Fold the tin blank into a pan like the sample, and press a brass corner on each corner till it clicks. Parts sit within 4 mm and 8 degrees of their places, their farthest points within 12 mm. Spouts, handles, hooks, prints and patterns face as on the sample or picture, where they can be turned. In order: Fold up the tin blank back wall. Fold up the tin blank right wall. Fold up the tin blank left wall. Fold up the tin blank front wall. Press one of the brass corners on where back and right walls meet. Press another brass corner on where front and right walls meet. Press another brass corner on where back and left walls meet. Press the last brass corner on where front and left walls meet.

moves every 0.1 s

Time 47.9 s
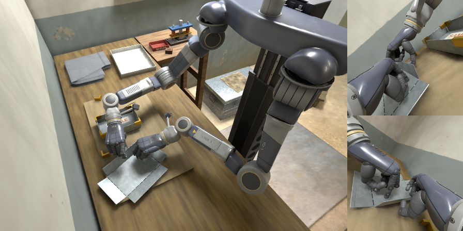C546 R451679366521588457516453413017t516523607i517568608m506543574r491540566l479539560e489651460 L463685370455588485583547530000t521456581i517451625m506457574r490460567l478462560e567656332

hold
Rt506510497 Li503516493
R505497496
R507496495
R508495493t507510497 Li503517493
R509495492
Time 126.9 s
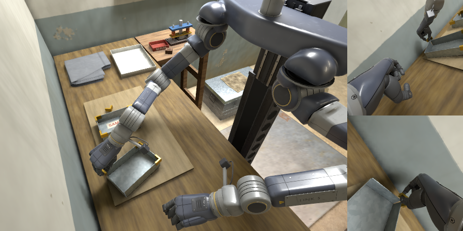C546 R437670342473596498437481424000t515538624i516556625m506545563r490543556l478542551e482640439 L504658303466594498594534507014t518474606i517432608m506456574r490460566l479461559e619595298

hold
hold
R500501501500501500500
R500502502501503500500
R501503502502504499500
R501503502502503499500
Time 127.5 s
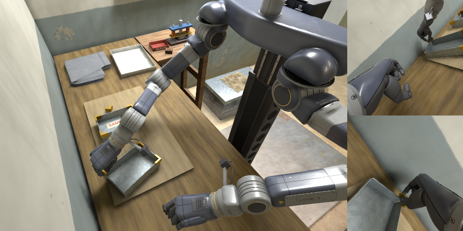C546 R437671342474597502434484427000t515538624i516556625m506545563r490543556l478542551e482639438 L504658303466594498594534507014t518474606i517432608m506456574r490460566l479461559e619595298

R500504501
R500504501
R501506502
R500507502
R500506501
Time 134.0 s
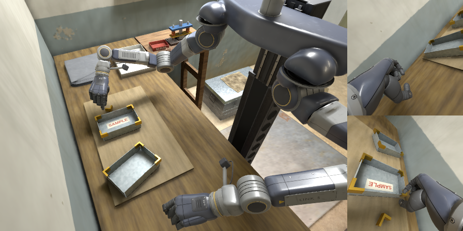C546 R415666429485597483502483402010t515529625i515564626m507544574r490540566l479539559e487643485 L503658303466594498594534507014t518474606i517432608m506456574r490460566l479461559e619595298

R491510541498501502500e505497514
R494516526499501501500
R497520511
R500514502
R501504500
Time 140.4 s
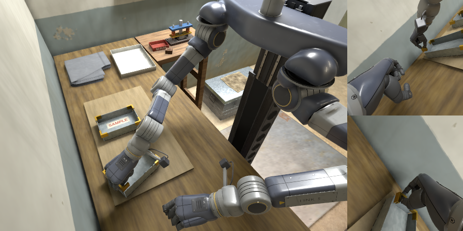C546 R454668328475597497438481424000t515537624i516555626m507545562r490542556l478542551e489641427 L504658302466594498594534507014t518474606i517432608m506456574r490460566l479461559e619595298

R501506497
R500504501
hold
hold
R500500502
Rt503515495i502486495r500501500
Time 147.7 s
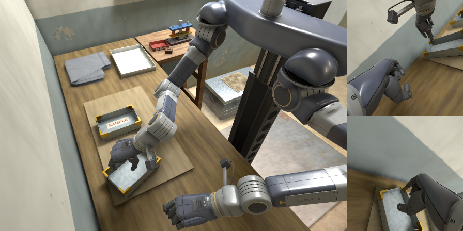C546 R457658343483598498402483492033t515513625i515580626m507544574r490540566l479540559e492639420 L504658303466594498594534507014t518474606i517432608m506456574r490460566l479461559e619595298

R503482537500500512500
R503488527500500509500
R502494514
R501499505
hold
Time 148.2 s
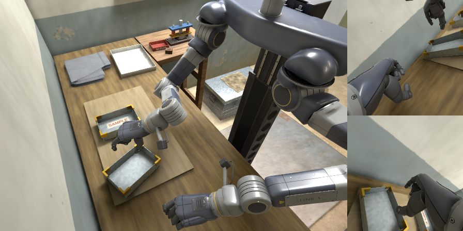C546 R457652355469595497405469492039t515509625i515584625m507544574r490540566l479539559e491645429 L504658303466594498594534507014t518474606i517432608m506456574r490460566l479461559e619595298

hold
hold
R499501501501497500500t500505500i500496500
R496502500501492500500t500513500i500488500
R494504499502487498500i500488500
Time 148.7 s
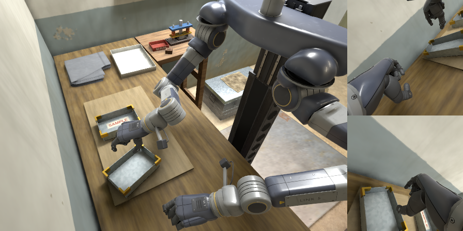C546 R456652354470595497406470486032t515514625i515579626m507544574r490540566l479539559e490645431 L504658303466594498594534507014t518474606i517432608m506456574r490460566l479461559e619595298

R493505498503484497500t500510500i500488500
R492506498502483498500t500510500i500487500
R492506498502482498500t500510500i501487500
R493505498503482497500t500511500i500493500e493499515
R493505498503483497500t500505500i500496500e492497513
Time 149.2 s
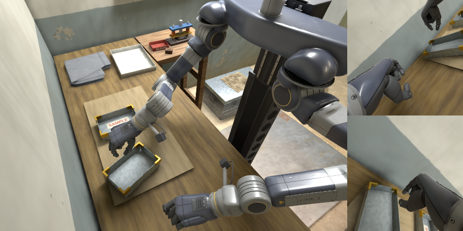C546 R452655352476597494414476455006t515531625i516560626m507544574r490540566l479539559e488646439 L504658303466594498594534507014t518474606i517432608m506456574r490460566l479461559e619595298

R492506498503483497500t500501499i500498499
R492506497503482497500t500502500i500499500
R492505497502482498500t500502500
R492505498502482498500
R492505498502483497500
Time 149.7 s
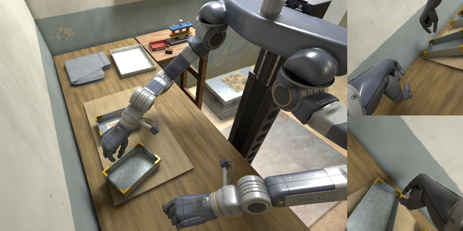C546 R448658350483598493433484427001t515535625i516559626m507544574r490540566l479539559e484645444 L504658303466594498594534507014t518474606i517432608m506456574r490460566l479461559e619595298

R492505498503483497500
R492505498503482497500
R492506497502482497500
R492506497502483498500
R492505498503483498500
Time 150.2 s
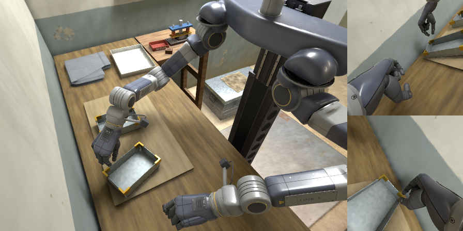C546 R443661348491599494460491409001t515535625i516559626m507544574r490540566l479539559e480640445 L503658303466594498594534507014t518474606i517432608m506456574r490460566l479461559e619595298

R493505497503482497500
R493505497503482497500
R493506497503482498500
R492506497502483498500
R493505497502484498500
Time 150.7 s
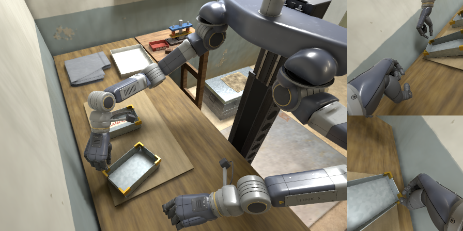C546 R439664346498600498493498400001t515535625i516559626m507544574r490540566l479539559e476632439 L503658303466594498594534507014t518474606i517432608m506456574r490460566l479461559e619595298

R495504498502486498500t500497500i500503500
R497503499501491499500
R499502501501495500500
R500507502
R500513501500500500500
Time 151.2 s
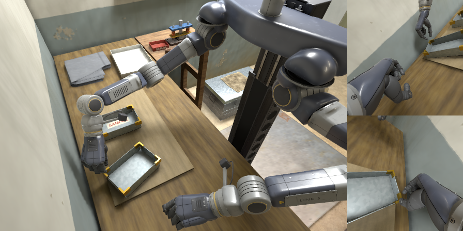C546 R437666345500600501509501400005t515532625i516561626m507544574r490540566l479539559e475627433 L504658303466594498594534507014t518474606i517432608m506456574r490460566l479461559e619595298

R500515502
R501513502e500502502
R501512502
R500512503
R500517504
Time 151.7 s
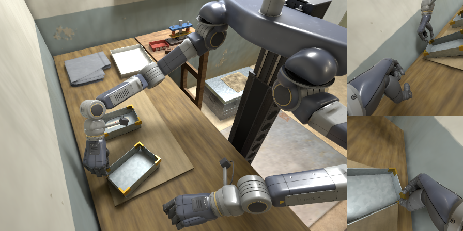C546 R437671345499600499508500400005t515532625i516560626m507544574r490540566l479539559e476628434 L504658303466594498594534507014t518474606i517432608m506456574r490460566l479461559e619595298

R500522504
R500524504i499502500
R500526504
R500524504t500501500
R500520504t500501500
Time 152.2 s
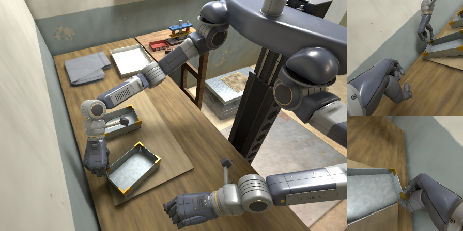C546 R438671345499600499508499400005t515532624i516561625m507544574r490540566l479539559e476628433 L504658303465594498594535507014t518474606i517432608m506456574r490460566l479461559e619595298

R500513504i499502500
R500504504i499503500
R501493503500501500500
R502483502499503500500
R504480503498508501500t500495501i499505501
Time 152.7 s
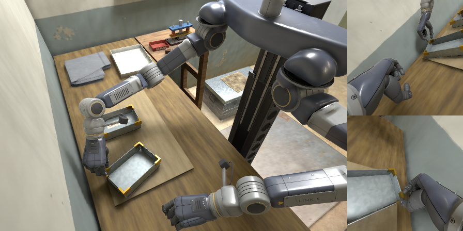C546 R437670345500600500507500400006t515533624i515563625m507544574r490540566l479539559e475628435 L503659302466594498594534507014t518474606i517432608m506456574r490460566l479461559e619595298

R506485504498512502500t500485501i500514501
R508491505498515503500t500479500i500519500
R509494505497517503500t500483499
R509495505496518502500i500508499e505513515
R509495505497518502500
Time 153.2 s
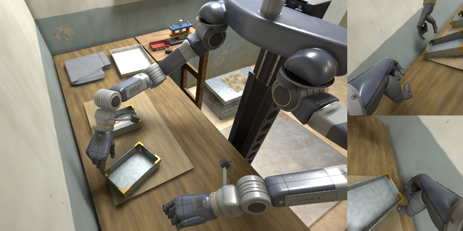C546 R441662347495600496477494403037t515511624i515583625m507544574r490540566l479539559e477635443 L503658303466594498594534507014t518474606i517432608m506456574r490460566l479461559e619595298

R509495505497517503500i500501500
R509496505497517503500
R509495505497518502500
R508495505497518502500
R509496504497518503500
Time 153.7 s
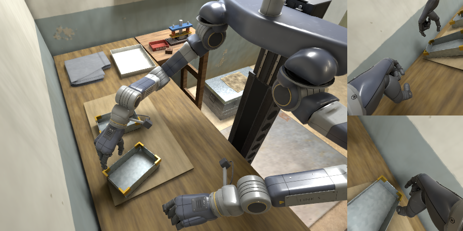C546 R446659349488599493447487416039t515510624i515584625m507544574r490540566l479539559e481642446 L504658303466594498594534507014t518474606i517432608m506456574r490460566l479461559e619595298

R509496504497518503500
R509495505497517502500
R509495505498517502500e503502493
R508495504498518503500
R508495504497518503500
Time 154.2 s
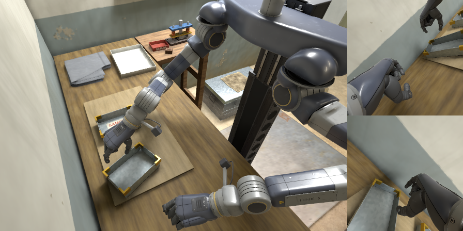C546 R450656351480598493423480440039t515510624i515584625m507544574r490540566l479539559e485645443 L504658303466594498594534507014t518474606i517432608m506456574r490460566l479461559e619595298

R509495505497517502500
R509495505497517503500
R509495505497518503500
R509496504497518503500
R508495504497518503500
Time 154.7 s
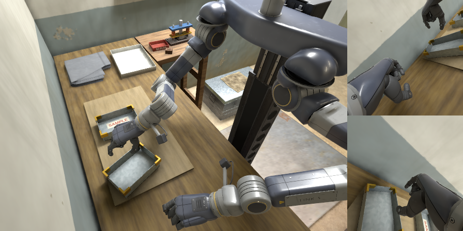C546 R454653353473596495409472471039t515510624i515584625m507544574r490540566l479539559e488645436 L504658303466594498594534507014t518474606i517432608m506456574r490460566l479461559e619595298

R508495504498517502500
R507496504498513502500
R505498503498509501500
R503499502499505500500
hold
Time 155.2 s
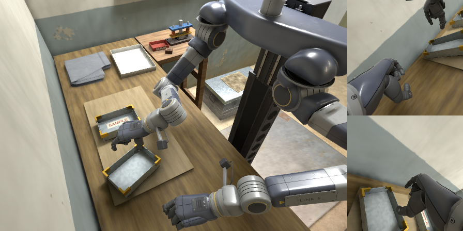C546 R457651355469595497405469492039t515510624i515584625m507544574r490540566l479539559e490644429 L504658303466594498594534507014t518474606i517432608m506456574r490460566l479461559e619595298

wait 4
R500501501
hold
hold
hold
R498502500500498500500t500509500i500491500e496498503
R495505499501495500500t500513500i500488500
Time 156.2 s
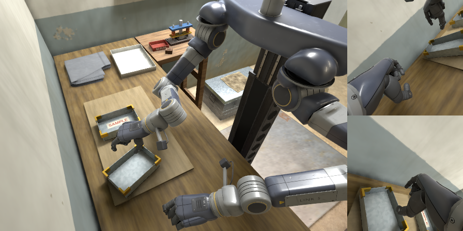C546 R457652354469595497405469491036t515512624i515582625m507544574r490540566l479539559e490644430 L504658303466594498594534507014t518474606i517432608m506456574r490460566l479461559e619595298

R491507497501491499500i500488500
R490509495501488498500t500509500i500488500
R488510495500486498500t500508500i500495500
R487511495500485498500t500503500i500495500
R487510494500486498500t500502500
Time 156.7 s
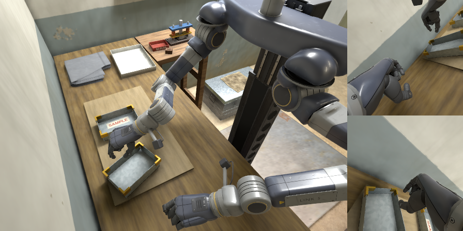C546 R451657351474596493409473469013t515527624i515567625m507544574r490540566l479539559e488645436 L504658303466594498594534507014t518474606i517432608m506456574r490460566l479461559e619595298

R487510494501486498500t500499500
R487510494501486498500t501505499i501494498m500500499r500500499l500500499
R487511495500486498500t500501500i500498500m499500500r500501500l501500500
R487511494500486498500t501505499i501494499m500500499r500500499
R487511494501486498500t500509498i501491498m500500497r500500497l500500498
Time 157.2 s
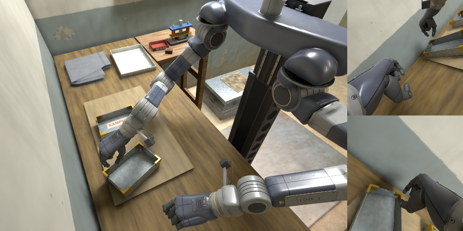C546 R444663346480597488420477445008t515529624i516562625m506544574r490540566l479539559e486645441 L504658303466594498594534507014t518474606i517432608m506456574r490460566l479461559e619595298

R487510494501486498500t499500501i499503501m500500501r500500501l500500501
R487510495500486498500t499497501i499507501r500500501l500500501e491493506
R488510495500488499500m500500502
R491512497500490499500
R495513498500494499500
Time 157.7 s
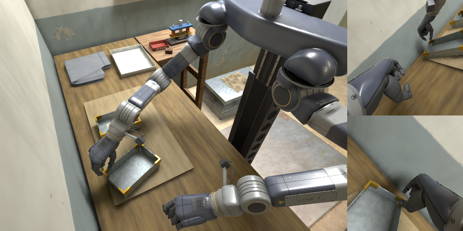C546 R437669343486598486435481427009t515530624i515564625m506544575r490540566l479539559e482642443 L503658303466594498594534507014t518474606i517432608m506456574r490460566l479461559e619595298

R498514500500497499500
R501513500
R501510501
R501506501
hold
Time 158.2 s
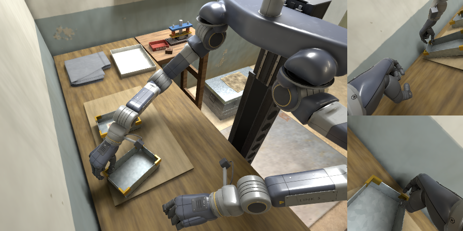C546 R436675342488598486436481425009t515530624i515564625m506544575r490540566l479539559e483643443 L504658303466594498594534507014t518474606i517432608m506456574r490460566l479461559e619595298

hold
Rt500504500i500497500
hold
Rt500504500i500496500
Rt500504500i500496500
Ri500496500
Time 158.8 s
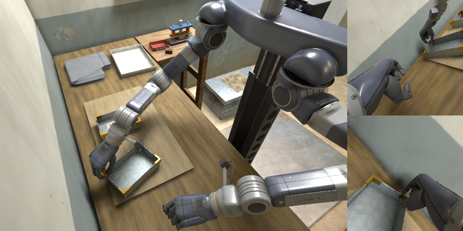C546 R437675342488598486436481425002t515534624i516560625m506544574r490540566l479539559e483643443 L504658303466594498594534507014t518474606i517432608m506456574r490460566l479461559e619595298

Rt500503500i500496500
Rt500499500i500496500
Ri500496500
Rt500503499i500498499
Rt501509498i501493497m500500498r500500498l500500499
Rt501514496i502488495m500500497r500500497l500500497
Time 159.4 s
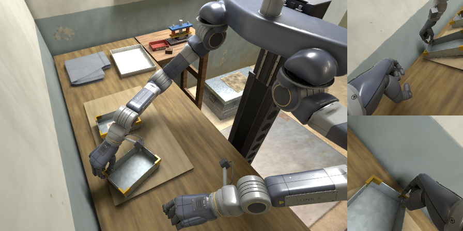C546 R437675342488598486436481425000t515536624i516556625m506544574r490540566l479539559e483643443 L503658303466594498594534507014t518474606i517432608m506456574r490460566l479461559e619595298

Rt501514495i502487495m500500497r500500497l501500497
R500500501m500500497r500500497
Rm500500497r500500497l501501498
Rt501513496m500500497r500500497l500500498
Rm500500497r500500497l500500498
Rm500500497r500500497l500500498
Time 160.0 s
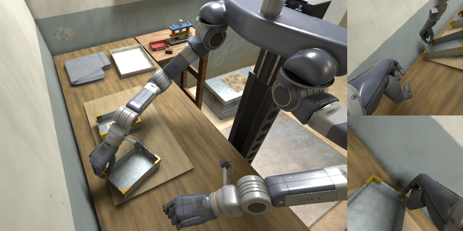C546 R437675342488598486436481425000t515537624i516555625m507544568r490540560l479539554e483643443 L504658303466594498594534507014t518474606i517432608m506456574r490460566l479461559e619595298

hold
R500499501m500500497r500501498l500501498
R500498501
R501496501
R501496501m500501498r499501499l500501499
R500497501
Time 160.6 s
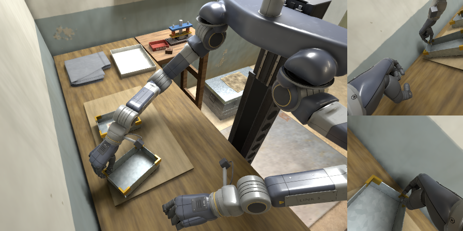C546 R437674342488598486436481425000t515537624i516555625m507544564r490541557l479541552e483643443 L503658303466594498594534507014t518474606i517432608m506456574r490460566l479461559e619595298

hold
Rr500502499
R501499502
hold
hold
R501501501
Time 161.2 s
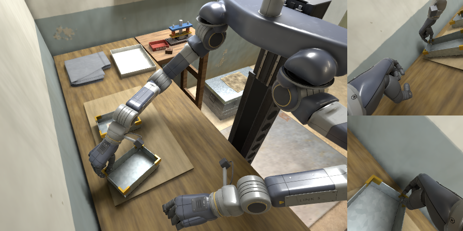C546 R436673343488598486436481425000t515537624i516555625m507545563r490543556l478541551e483643443 L503658303466594498594534507014t518474606i517432608m506456574r490460566l479461559e619595298

R501502501
R501503501
R500504501t501510497i502490497
Rt500503499i500497499
R501501501t500499500i500501500
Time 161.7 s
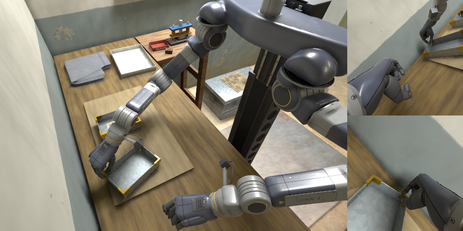C546 R436675342488598486436481425000t515537624i516556625m507545563r490543556l478541551e483643443 L503658303466594498594534507014t518474606i517432608m506456574r490460566l479461559e619595298

Rt500498500i500502500
Rt500497500i500503500
Rt500496500i499504500
Rt500495500i499505500m500498503r500498504l500500503
Ri499504500m500499504r500499504l500499503
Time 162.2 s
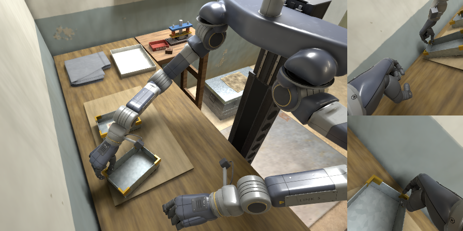C546 R436675342488598486436481425007t515531624i515562625m507544565r490542558l478541553e483643443 L504658303466594498594534507014t518474606i517432608m506456574r490460566l479461559e619595298

Rm500499507r500498507l501498506
Rm500500505
Ri500501500r500500503l500500503
Rm500500502r500500502l500500502
Rm499500502r500500502l500500502
R500496501m499500502
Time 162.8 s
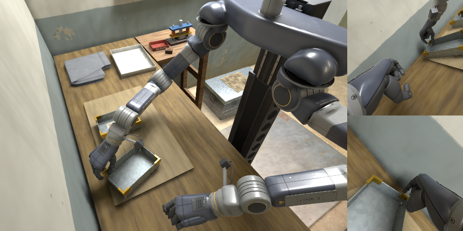C546 R436675342488598486436481425009t515530624i515565625m507543571r490541565l478539559e483643443 L504658303466594498594534507014t518474606i517432608m506456574r490460566l479461559e619595298

R501492502m500500502r500500501
R503486504499501501500m500500502
R505482508499502501500t501495500i500504500m500500502
R513480518499503501500t501487500i500512500
R521480528498505502500t500481500i500519500e508512521
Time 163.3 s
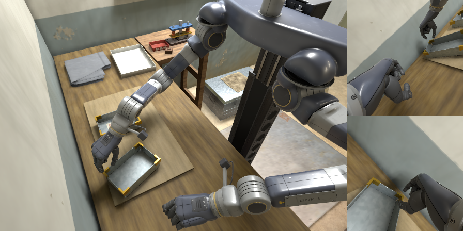C546 R439667346486598485435479427017t515525624i515569626m506543574r490541566l478539559e484645446 L503658303466594498594534507014t518474606i517432608m506456574r490460566l479461559e619595298

R527481535497507503500t500485500e514517525
R530481539497508504500
R531481541497508503500
R531482541498508503500
R531483539498507503500
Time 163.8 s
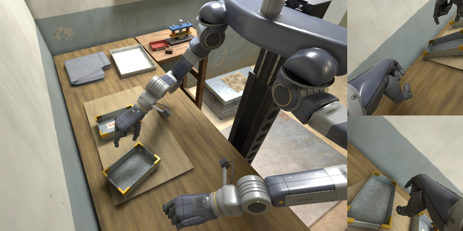C546 R455656367477596482427471439039t515510624i515584626m506543574r490541566l478539559e496656459 L504658303466594498594534507014t518474606i517432608m506456574r490460566l479461559e619595298

R529483537498507503500e525514514
R523487530498506502500e519510510
R515491520499504501500
R507496510500502501500
hold
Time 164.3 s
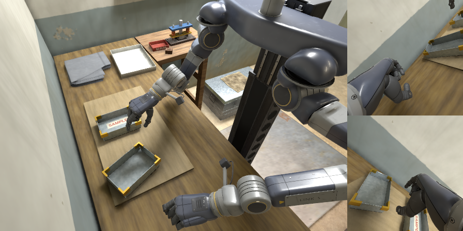C546 R465649380471594480423465447039t515509624i515584626m506543574r490541566l478539559e505661464 L503658303466594498594534507014t518474606i517432608m506456574r490460566l479461559e619595298

R501501501
hold
hold
hold
hold
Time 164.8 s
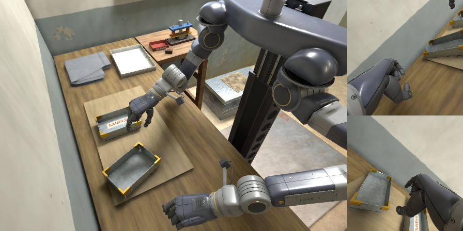C546 R465649380471594481423465447039t515509624i515584626m506543574r490541566l478539559e505661464 L504658303466594498594534507014t518474606i517432608m506456574r490460566l479461559e619595298

hold
hold
hold
hold
hold
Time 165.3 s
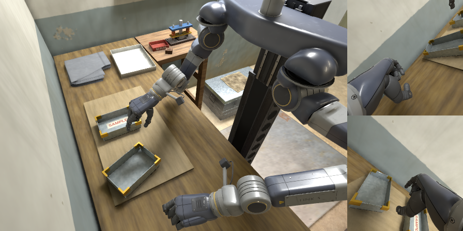C546 R465649380471594481423466447039t515509624i515584626m506543574r490541566l478539559e505661464 L503658303466594498594534507014t518474606i517432608m506456574r490460566l479461559e619595298

done
